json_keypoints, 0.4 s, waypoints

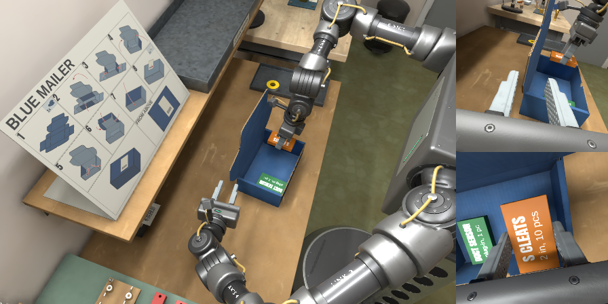R 478 -47 120, 18 1 -98, 7 -100 0, 51. L 528 251 189, 24 -96 -14, -97 -24 0, 35. Base. Camera 269 705 1073, 29 -52 -80, -87 -50 0
{"right": {"points": [457.1, -48.6, 238.4, 475.8, -11.8, 120.2, 480.7, -82.9, 120.3]}, "left": {"points": [499.1, 366.4, 206.3, 500.9, 244.4, 189.1, 554.7, 257.8, 189.2]}, "base": [0.0, 0.0, 0.000]}

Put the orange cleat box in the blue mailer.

{"right": {"points": [457.6, -48.9, 204.1, 476.5, -13.2, 86.0, 481.1, -81.7, 86.0]}, "left": {"points": [499.1, 366.4, 206.4, 500.9, 244.5, 189.2, 554.6, 257.9, 189.2]}}
